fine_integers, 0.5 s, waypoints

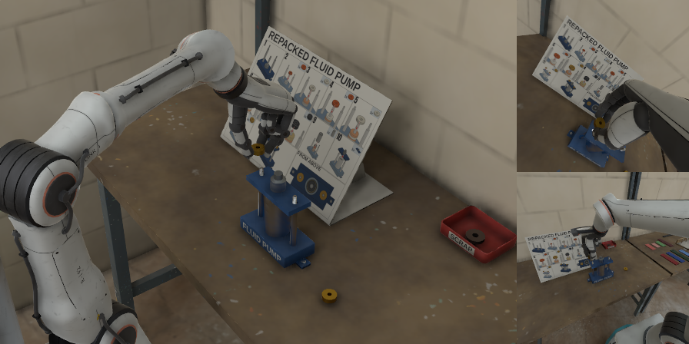R 503 209 208, 0 1 -100, 99 13 0, 20, tips 22 44 177, 34 86 178, 9 86 178, -14 60 80, -31 59 72. Base. Camera -153 -884 1104, 41 68 -60, 86 -52 0
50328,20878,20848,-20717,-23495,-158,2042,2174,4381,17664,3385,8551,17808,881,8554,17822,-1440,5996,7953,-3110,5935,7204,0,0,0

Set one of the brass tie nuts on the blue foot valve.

50635,19717,18413,-21029,-23336,-21,570,2236,5738,17331,3261,7845,17596,803,7749,17490,-1473,6036,7917,-3052,5928,7198,49,-2,0
